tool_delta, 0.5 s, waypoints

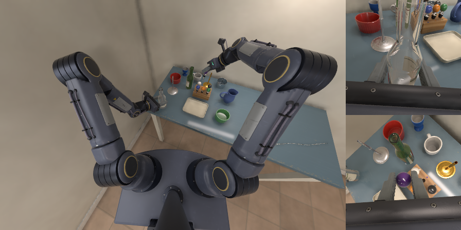R 204 482 585, -43 82 38, 83 19 53, 27. L -66 629 475, 70 37 61, 65 0 -76, 51. Base. Camera 706, 0 87 49, 100 0 0

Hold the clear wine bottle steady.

R519294487507498491496 L500500500500500500491 B500500500
